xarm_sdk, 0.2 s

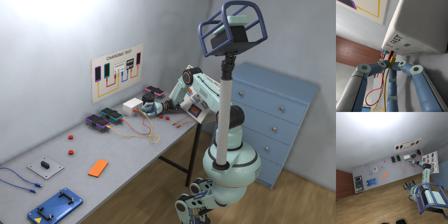R 581 -10 42, 51 85 -8, -14 -1 -99, 3, tips 0 -13 146, 5 5 144, -6 6 145. Base. Camera -422 1357 1072, 43 -74 -51, -82 -56 11
arm.set_servo_cartesian([581.4, -10.0, 42.5, -94.5, 6.5, -31.5])
arm.set_gripper_position(19)
arm.move_thumb(0.0, -13.0, 145.9)
arm.move_index(5.0, 5.3, 143.7)
arm.move_middle(-6.3, 5.8, 144.7)
base.move(0.0, 0.0, 0.0)

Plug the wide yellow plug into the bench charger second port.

arm.set_servo_cartesian([583.7, -9.7, 41.4, -94.5, 6.5, -31.8])
arm.set_gripper_position(34)
arm.move_thumb(0.0, 4.0, 136.8)
arm.move_index(-11.0, -5.7, 131.7)
arm.move_middle(11.7, -6.2, 131.7)
base.move(0.1, 0.0, 0.0)
